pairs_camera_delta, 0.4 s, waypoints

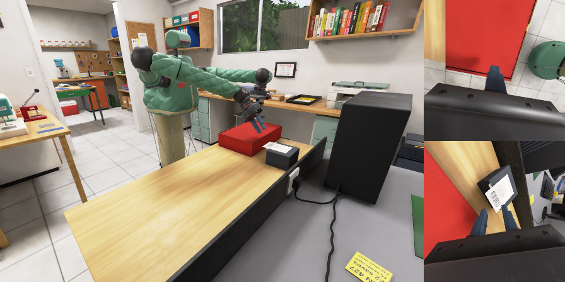R 246 -60 964, 45 87 -22, 35 -40 -85, 32. L 282 -192 1207, -9 97 24, -72 -23 65, 0. Base. Camera 468, -2 -92 -39

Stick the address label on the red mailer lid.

R: position x=+5 y=+40 z=-11 rotation rx=-8.8 ry=-11.0 rz=-7.4 | L: position x=+40 y=+1 z=-3 rotation rx=-0.5 ry=-1.0 rz=+2.9 | base forward=+0 left=+0 turn_left=+0.0
